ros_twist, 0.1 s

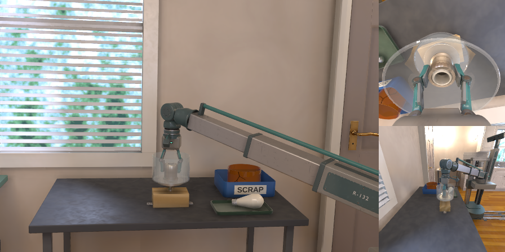R 701 -633 145, 0 0 -100, 96 -26 0, 52. Base. Camera 873 1011 561, -14 -98 -15, -99 14 3

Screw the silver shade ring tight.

twist: {linear: {x: 0.000, y: 0.000, z: 0.000}, angular: {x: 0.00, y: 0.00, z: -2.23}}
gripper: {position: 0.043}
cmd_vel: {linear: {x: 0.000, y: 0.000}, angular: {z: 0.00}}
